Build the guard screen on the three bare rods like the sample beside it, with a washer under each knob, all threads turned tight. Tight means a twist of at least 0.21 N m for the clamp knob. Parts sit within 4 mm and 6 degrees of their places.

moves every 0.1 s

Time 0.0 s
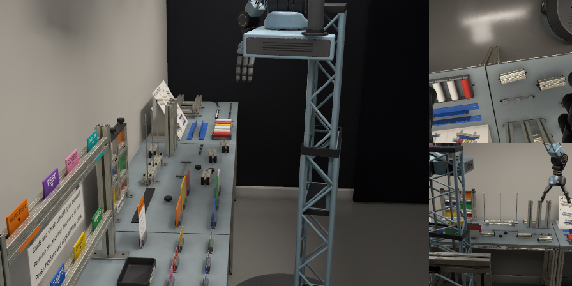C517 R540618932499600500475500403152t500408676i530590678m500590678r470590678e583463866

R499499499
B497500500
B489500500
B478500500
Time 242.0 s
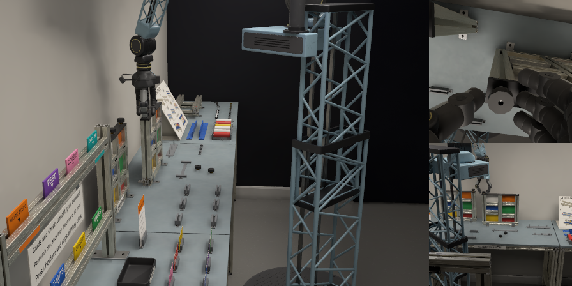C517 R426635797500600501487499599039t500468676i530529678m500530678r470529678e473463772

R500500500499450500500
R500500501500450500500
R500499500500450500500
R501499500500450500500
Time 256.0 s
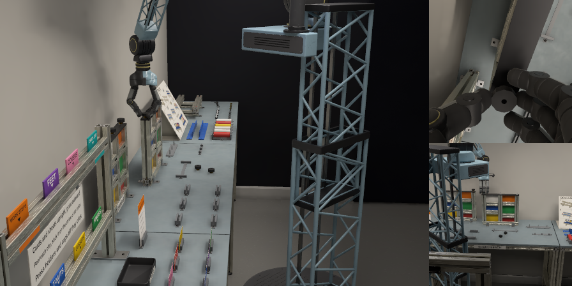C517 R425635797500600500599500515027t500478675i530516676m500528679r470516676e473471750

Rt500499500i500502500r500502500
Rt500499500i500502500m500501500
R500500500t500496500i500504500m500503500r500504500
Rt500491500i500508501m500506499r500509501
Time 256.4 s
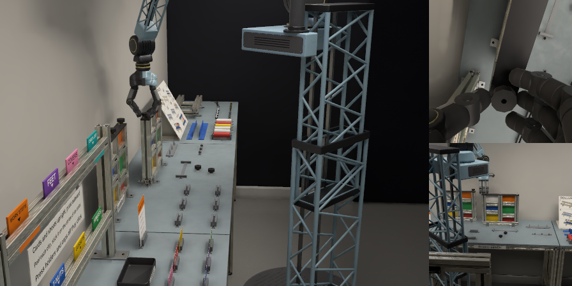C517 R425635797500600500599500513031t500475675i530520676m500530679r470519676e473472750

Ri500509501m500503499r500510501
Ri500508501m500500499r500508501
Ri500505501m500497499r500505501
R501500500500491500500
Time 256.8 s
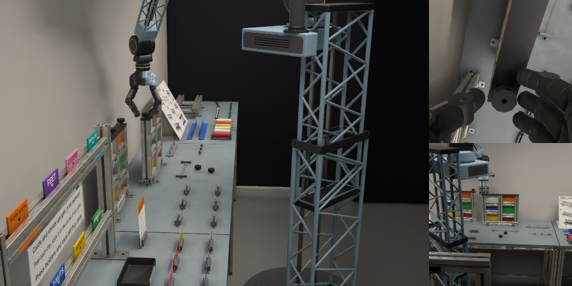C517 R425635797500600500599500515039t500468675i530528677m500531678r470528677e473472750

R501500500500472500500
R501499501500457501500m500499500
R501499502500451501500
R502500501500450500500
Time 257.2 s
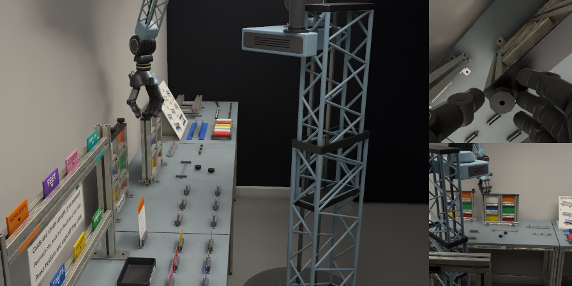C517 R426635797500600500572500570038t500468675i530529678m500530678r470529678e473468758

R502500500500450500500
R501499500500449500500
R501499501499449500500
R500499500499450500500
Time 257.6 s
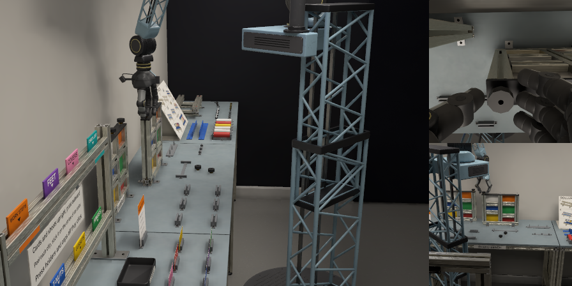C517 R426635797500600500504500600038t500468675i530529678m500530678r470529678e473464769

R500500500500450500500
R501500500500450500500
R501500500499450500500
R500499501499450500500
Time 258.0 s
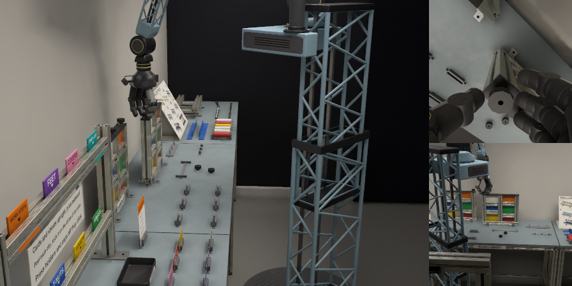C517 R426635797500600500435500576038t500468675i530529678m500530678r470529678e474462780

R500499501500450500500
R500499500500450500500
R500500499500450500500
R500500501499450500500
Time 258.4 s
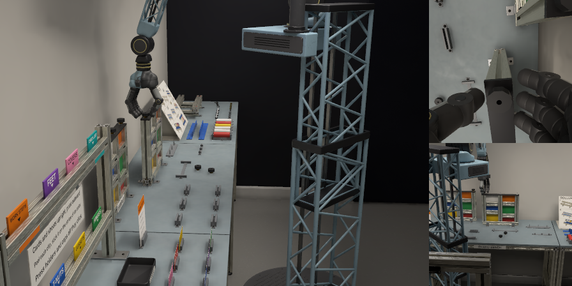C517 R426635796500600500401500510038t500468675i530529678m500530678r470529678e475461790

R501500501499450500500
R501500500500450500500
R501500499500450500500
R500500499500450499500
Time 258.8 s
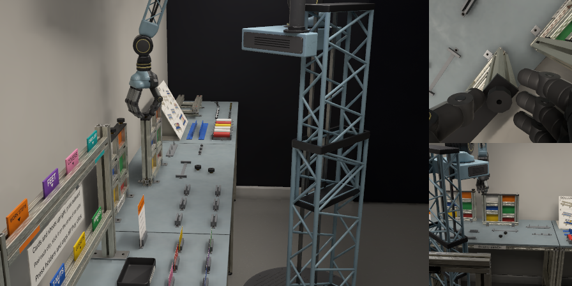C517 R426635796500600500420500439038t500468675i530529678m500530678r470529678e476461800

R500500501500450499500
R500499501500450500500
R501499500499450500500e505504523
R501500500499450500500
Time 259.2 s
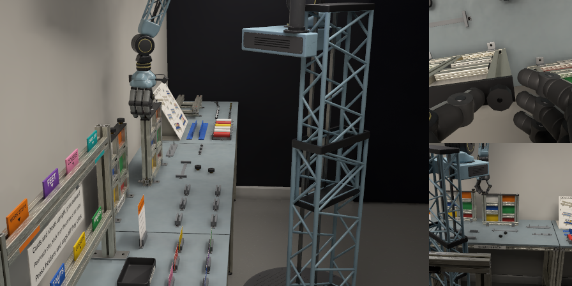C517 R426634796500600500483500401038t500468675i530529678m500530678r470529678e478463810

R501500500500450500500
R500500501500450500500
R500500500500450499500
R500500500500450500500
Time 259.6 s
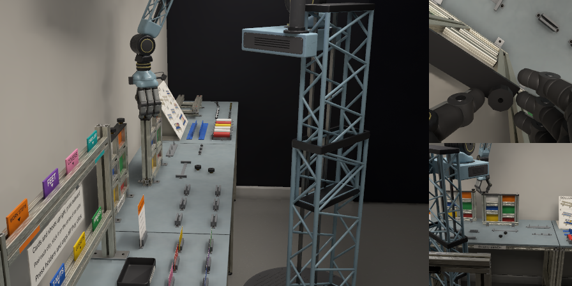C517 R426634796500600500555500417038t500468675i530529678m500530678r470529678e480466821

R500500500499450500500
R501500500499454500500t500502500i500498500m500498500r500498500
R499500502500466500500t500505500i500495500m500494500r500495500
R498500501500480500500t500508500i500492500m500491500r500491500
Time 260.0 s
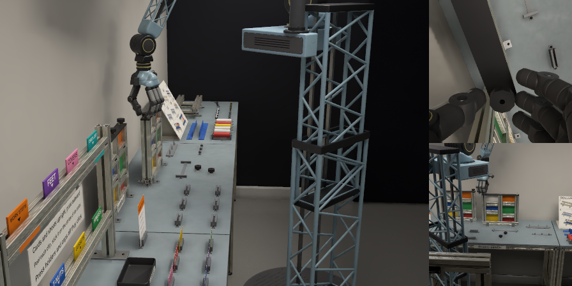C517 R426634796500600500592500462033t500471675i530526678m500527678r470526678e482470830

R498500499500492500500t500511500i500490500m500493500r500489500
Rt500507501i500495501m500499500r500495501
Rt500503498i500501499m500496498r500501499
Rt500513494i500497498m500488496r500497498
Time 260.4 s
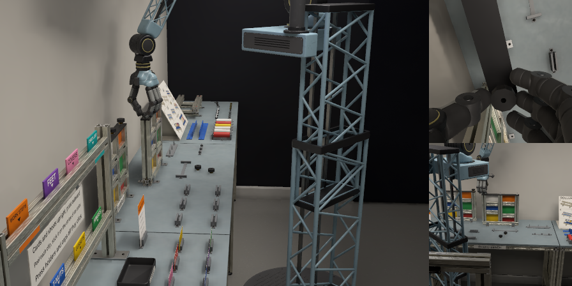C517 R425634796500600500594500465028t500477675i530520677m500528679r470520677e482471831

R501500501500508500500t500523488i500490495m500481493r500490495
R501500501500526500500t500524488i500489496m500480494r500489496
R502500501500542500500t500525488i500489496m500477493r500490496
R502499500500549500500t500524489i500494498r500494498
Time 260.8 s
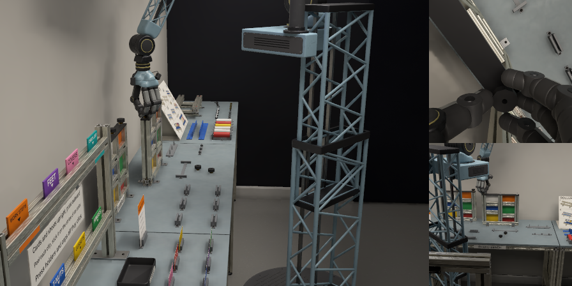C517 R425635797500600500571500429024t500480673i530508673m500528678r470508673e481469828

R503499499500551501500m500475492
R503499499501552501500i500498500r500498500
R502499498501552500500m500474492
R502499498501552500500t500524489
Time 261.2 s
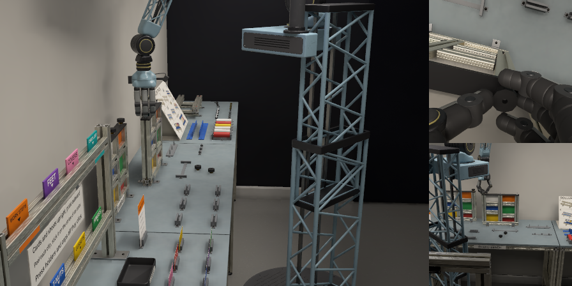C517 R426635798500600500503500400024t500480674i530506672m500528678r470506672e479465817

R501499497501552501500
R501499497501552501500
R500499496500552500500
R499499496500552500500
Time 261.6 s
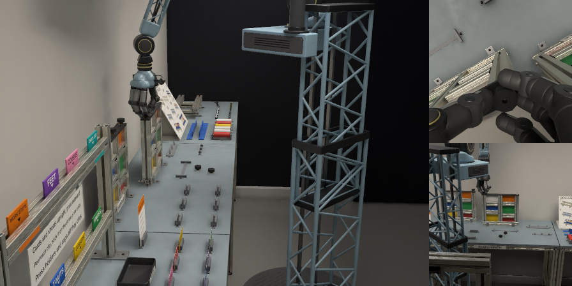C517 R427635798500600499433499426024t500480674i530506672m500528679r470506672e477462807

R499499497501552500500
R498499496501552500500
R498499496501552500500
R497499497501552500500
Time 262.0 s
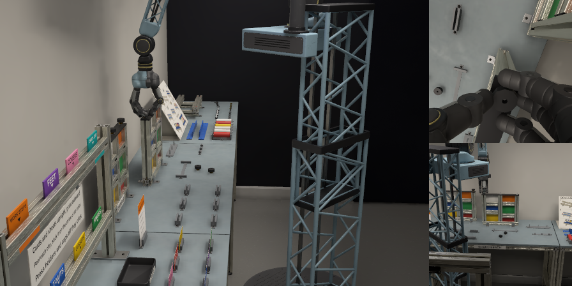C517 R427635797500600500400500492024t500480674i530505672m500528679r470506672e476461796

R497500498501552500500
R496500498500552500500
R496499499500552500500
R496499499500552500500i500499500m500473491r500499500
